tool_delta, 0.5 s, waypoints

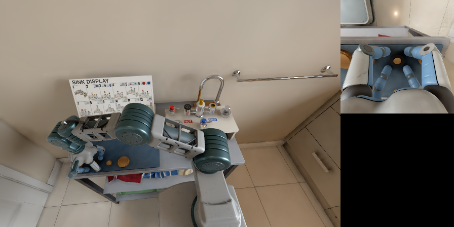R -371 695 269, 0 100 0, -76 0 64, 52, tips 0 -36 158, 36 0 158, 0 35 157, -35 0 157. Base. Head -5 50. Camera 722, 0 77 64, 100 0 0

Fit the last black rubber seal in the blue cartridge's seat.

R500500500500500500480t500512500i489500500m500491500r509500500 B500500500
